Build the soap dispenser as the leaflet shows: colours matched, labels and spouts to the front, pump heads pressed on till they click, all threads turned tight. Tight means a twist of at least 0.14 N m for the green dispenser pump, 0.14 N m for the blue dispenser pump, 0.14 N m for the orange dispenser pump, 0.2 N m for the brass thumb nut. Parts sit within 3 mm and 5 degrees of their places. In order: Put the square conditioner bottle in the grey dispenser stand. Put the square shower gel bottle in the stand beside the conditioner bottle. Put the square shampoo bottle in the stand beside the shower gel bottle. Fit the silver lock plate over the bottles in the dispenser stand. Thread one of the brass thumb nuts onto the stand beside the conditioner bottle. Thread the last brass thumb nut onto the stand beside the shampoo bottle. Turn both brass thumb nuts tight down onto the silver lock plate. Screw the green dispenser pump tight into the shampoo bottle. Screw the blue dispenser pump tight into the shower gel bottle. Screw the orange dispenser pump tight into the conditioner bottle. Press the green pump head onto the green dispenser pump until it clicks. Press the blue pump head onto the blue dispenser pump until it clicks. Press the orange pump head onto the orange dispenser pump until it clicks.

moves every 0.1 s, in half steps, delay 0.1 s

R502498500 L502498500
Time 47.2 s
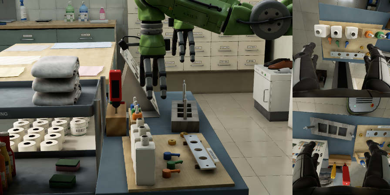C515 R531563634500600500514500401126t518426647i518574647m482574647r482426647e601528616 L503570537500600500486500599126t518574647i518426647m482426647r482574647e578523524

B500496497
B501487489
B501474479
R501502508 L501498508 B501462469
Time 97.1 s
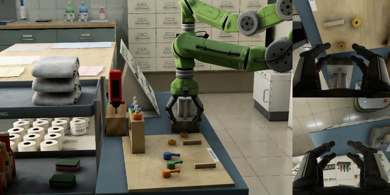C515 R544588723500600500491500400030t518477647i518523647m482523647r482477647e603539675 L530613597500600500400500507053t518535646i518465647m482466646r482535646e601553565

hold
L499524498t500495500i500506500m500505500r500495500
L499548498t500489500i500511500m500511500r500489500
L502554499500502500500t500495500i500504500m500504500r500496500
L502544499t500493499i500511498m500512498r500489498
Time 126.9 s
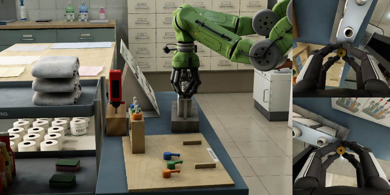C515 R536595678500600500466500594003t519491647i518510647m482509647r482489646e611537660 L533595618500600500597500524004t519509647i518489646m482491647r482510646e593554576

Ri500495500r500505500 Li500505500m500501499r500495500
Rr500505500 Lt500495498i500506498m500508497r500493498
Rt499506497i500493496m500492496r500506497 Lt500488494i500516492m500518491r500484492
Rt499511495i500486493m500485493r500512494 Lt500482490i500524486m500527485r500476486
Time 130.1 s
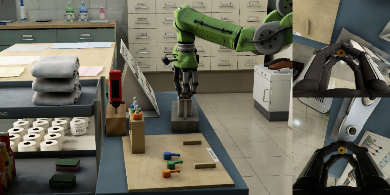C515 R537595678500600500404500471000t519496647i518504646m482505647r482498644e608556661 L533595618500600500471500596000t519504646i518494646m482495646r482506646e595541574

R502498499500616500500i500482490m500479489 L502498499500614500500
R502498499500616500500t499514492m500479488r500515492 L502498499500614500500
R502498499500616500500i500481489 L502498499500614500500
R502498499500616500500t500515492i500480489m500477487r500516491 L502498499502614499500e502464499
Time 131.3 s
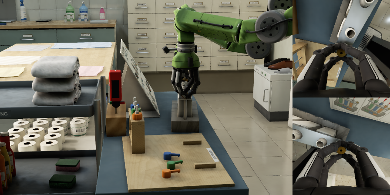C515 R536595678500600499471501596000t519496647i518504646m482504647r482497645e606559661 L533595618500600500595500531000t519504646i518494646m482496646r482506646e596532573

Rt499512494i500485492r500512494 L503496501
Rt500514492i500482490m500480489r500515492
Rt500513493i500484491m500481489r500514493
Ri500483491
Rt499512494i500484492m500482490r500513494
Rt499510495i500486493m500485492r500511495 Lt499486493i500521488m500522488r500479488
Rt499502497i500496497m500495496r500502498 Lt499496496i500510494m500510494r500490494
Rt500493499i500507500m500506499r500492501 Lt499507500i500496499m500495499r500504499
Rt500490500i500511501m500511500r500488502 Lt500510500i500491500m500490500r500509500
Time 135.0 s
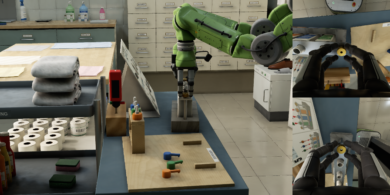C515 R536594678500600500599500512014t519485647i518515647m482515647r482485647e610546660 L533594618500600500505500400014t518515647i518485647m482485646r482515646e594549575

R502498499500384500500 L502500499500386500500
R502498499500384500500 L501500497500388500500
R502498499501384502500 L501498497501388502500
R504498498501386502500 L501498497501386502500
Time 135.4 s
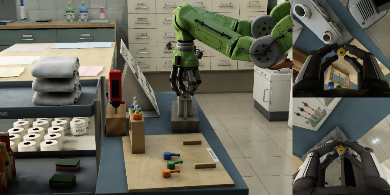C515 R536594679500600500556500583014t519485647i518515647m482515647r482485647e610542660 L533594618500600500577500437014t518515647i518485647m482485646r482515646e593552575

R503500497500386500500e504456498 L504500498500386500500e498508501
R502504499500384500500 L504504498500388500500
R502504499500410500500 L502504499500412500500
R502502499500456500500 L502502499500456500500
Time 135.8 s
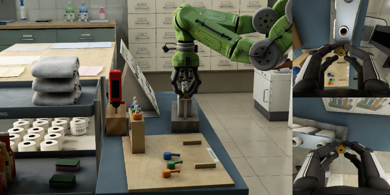C515 R537595678500600500478500597014t519485647i518515647m482515647r482485647e611535660 L533594618500600499599500512014t518515647i518485647m482485646r482515646e593553576

hold
hold
hold
hold
Rt500504500i500496500m500497500r500504500 Lt500497500i500503500m500503500r500498500
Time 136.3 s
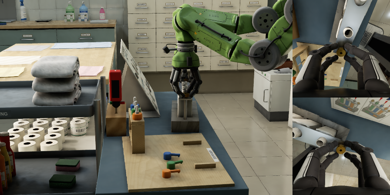C515 R537595678501600500467500595014t519485647i518515647m482515647r482485647e611535660 L533594618500600499597500523014t518515647i518485647m482485646r482515646e593554576

Rt500506500i500494500m500495500r500506500 Lt500495500i500505500m500505500r500495500
Rt500506500i500494500m500495500r500506500 Lt500495500i500505500
Rt500506500i500494500m500495500r500506500 Lt500495500i500506500m500505500r500495500
Rt500506500i500494500m500495500r500506500 Lt500495500i500506500m500505500r500495500
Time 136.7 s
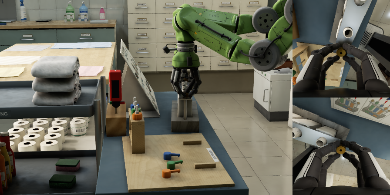C515 R537595678500600500468500595002t519491647i518509647m482511647r482490647e611535660 L533594618500600499597500523005t518510647i518490647m482489647r482511647e593554576

Rm500495499 Lt500495500i500506500m500505500r500495500
Rt500505498i500493497m500494498r500507497 Lm500505500r500495500
Rt500508496i500488494m500490496r500511495 Lt500495497i500509495m500508496r500492496
Rt500510495i500485493m500488495r500514494 Lt500489494i500518490m500517491r500483491
Rt499512494i500482491m500484492r500517491 Lt500481490i500527484m500525485r500475485
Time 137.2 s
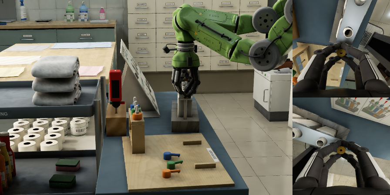C515 R537595678500600500468500595000t519495647i518507647m482506646r482494647e611535660 L533594618500600499597500523000t519506647i518493648m482493647r482507647e593554576

R502498499500506500500 L502498499501506502500
R502498499501544502500m500485493r500516492 L502498499501544502500t500483491m500524487r500477487
R502498499501588502500t500512494i500482491r500514493 L502498499500588500500
R502498499500610500500r500515493 L502498499500610500500
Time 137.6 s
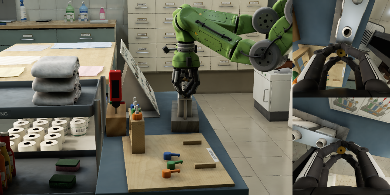C515 R537595678500600500480500598000t519495647i518506647m482504645r482497646e611536660 L533595618500600500599500511000t519504646i518494646m482495646r482505646e593554575

R502498499500614500500t500513493i500481490m500485492r500516492 L502498499500612500500
R502498499500614500500i500480489r500516491 L502498499500612500500
R502498499500614500500t499514493m500484491 L502498499500612500500i500524486
R502498499500614500500t499515492i500478488m500482490r500519489 L502498499500612500500
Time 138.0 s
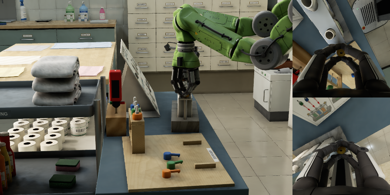C515 R537595678500600500557500582000t519495647i518506647m482504646r482498646e611539660 L533595618500600500576500435000t519503645i518496646m482497645r482504645e594553575

R502498499500614500500t499516491i500476487m500480489 L502498499500614500500
R502498499500614500500r500520488 L502498499500614500500m500521487
R502498499500614500500 L502498499500612500500
R502498499500616500500i500476486r500521488 L502498499500612500500
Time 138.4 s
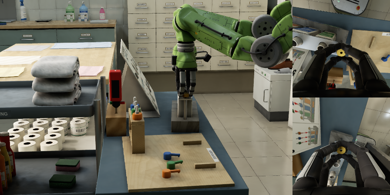C515 R537595678500600500599500513000t519495647i518506647m482504645r482497646e611543660 L533595618500600500505500400000t519502645i518496646m482497645r482504645e594551575

R500498500500614500500t500517491i500475486m500479488 L502498499498614501500
R503498501500614500500 L502498499500614500500
R503498501500614500500t500516491i500476486m500479488r500520488 L502498499500612500500
R502498499500614500500t500516492i500476487m500480489 L502498499501612502500
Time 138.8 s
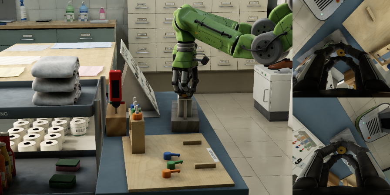C515 R537595678499600500576500436000t519496647i518506647m482505646r482498646e611546660 L533594618500600500430500429000t519502645i518495646m482497645r482505645e594548575

R502498499499614498500m500479488 L502498499501614502500
R503498501499614498500t499516491i500476486 L502498499500614500500i500526485
R502498499500614500500t499516492i500477487m500480489r500519489 L502498499500612500500
R502498499502614499500i500476487m500479489 L502500499500612500500
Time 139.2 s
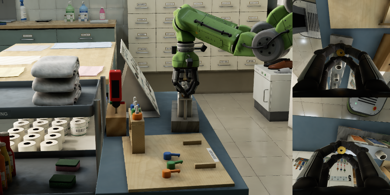C515 R536595678500600500504500400000t519495647i518506647m482505646r482498645e610549660 L533594618500600500400500503000t519502645i518495647m482497645r482505646e594546574

R502498499500614500500t500516491i500475486m500478488r500520488 L502498499501614502500
R502498499500614500500t500515492i500477488m500479489r500518490 L502498499501614502500
R502496499500616500500 L502500499500612500500
R502498499500614500500 L502500499500612500500
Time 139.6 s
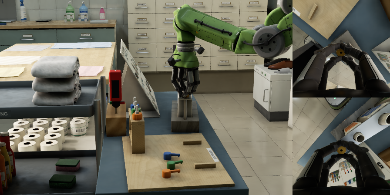C515 R537595678500600500429500430000t519496647i518506647m482506646r482498645e609552661 L533594618500600500434500575000t519502645i518493648m482498645r482505646e595543574

R502498499500614500500i500478488m500480489r500517490 L502498499500614500500
R502498499500614500500t499514493r500517491 L502498499500614500500
R502498499500614500500 L501498497500612500500
R502498499500614500500 L501498497500612500500
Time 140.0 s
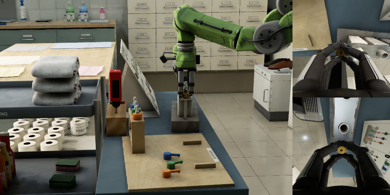C515 R537595678501600500400501506000t519495647i518506647m482506646r482499645e608555661 L533595618500600499511500599000t519502645i518493648m482498645r482505646e595540574

R502498499500614500500i500479489m500482490r500516491 L502498499502614499500m500519489
R502498499500614500500 L502498499502612499500
R502496499501608502500 L502498499500606500500
R503496501501568502500i500478488m500481490 L502500499501568502500
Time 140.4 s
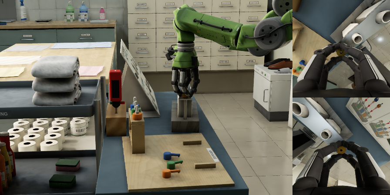C515 R537595678501600500437501578000t519495647i518506647m482506646r482498645e607557661 L533594618500600500580500560000t519502645i518493648m482499644r482506646e595537574

R502498499500526500500t500515492m500481490r500517490 Lr500476486
R502498499t500513493i500481490m500484492r500514492 L502498499500504500500t499488494i500524487m500515492r500480489
Rt500511494i500483491m500486493r500513493 Li500525486m500517491r500478488
Rt499511495i500483492r500512494 Lt499487493i500526485m500517490r500477487
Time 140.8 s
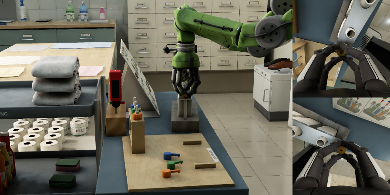C515 R537595678500600500464500593000t519495647i518506647m482505646r482498645e607558661 L533595618500600500594500533000t519502645i518493648m482499644r482507647e596537573

hold
Rt499506496i500489494m500492495r500507496 Lt499493495i500518489m500510494r500484491
Rt500497498i500500497m500502499r500496499 Lt499504499i500504496m500496500r500498497
Rt500491500i500508499m500509501r500488501 Lt499511501i500493499m500487502r500508500
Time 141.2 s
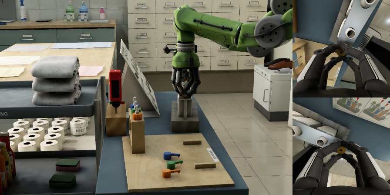C515 R537595678500600500464500593000t519494647i518506647m482505645r482498645e607558661 L533595618500600500594500533000t519503645i518493647m482499644r482506646e596536574

Rt500492500i500509500m500511502r500487502 Lt499511502i500492500m500487503r500509501
Rt500494501i500509501m500510502r500487502 Lt500508502i500492501m500487503r500510502
Ri500504501m500504501r500493501 Lt500503501r500504501
Rm500501500r500499500 Li500499500m500498500
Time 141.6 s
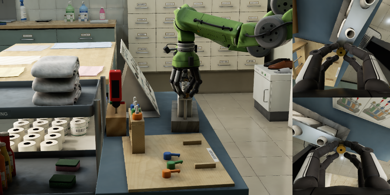C515 R537595678500600500464500593013t519485647i518515646m482515647r482484647e607558661 L533594618500600500594500533013t518515647i518486647m482485647r482515647e596536574

R502498499500492500500 L500498500500492500500
R502496499500454500500 L502496499500454500500m500501500
R502494499500412500500r500501500 L502494499500412500500
R502494499500390500500 L504496498500390500500
